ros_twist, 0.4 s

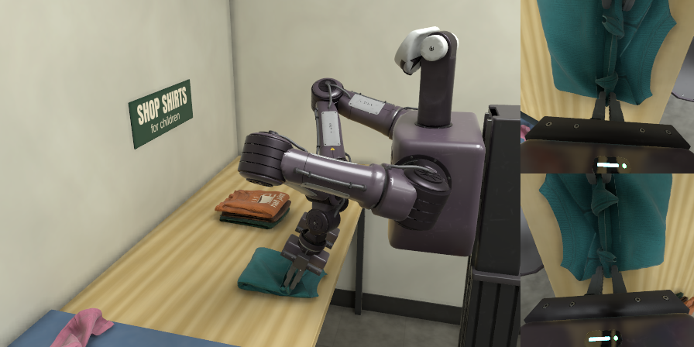R 373 -66 820, 41 1 -91, 91 1 41, 15. L 373 74 820, 40 0 -91, -91 0 -40, 6. Base. Camera 61 1153 1539, 31 -88 -35, -95 -32 -4

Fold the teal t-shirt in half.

right_twist: {linear: {x: -0.001, y: 0.000, z: -0.001}, angular: {x: -0.01, y: 0.21, z: 0.00}}
right_gripper: {position: 0.017}
left_twist: {linear: {x: -0.001, y: -0.001, z: -0.001}, angular: {x: -0.01, y: 0.19, z: 0.00}}
left_gripper: {position: 0.016}
cmd_vel: {linear: {x: 0.000, y: 0.000}, angular: {z: 0.000}}
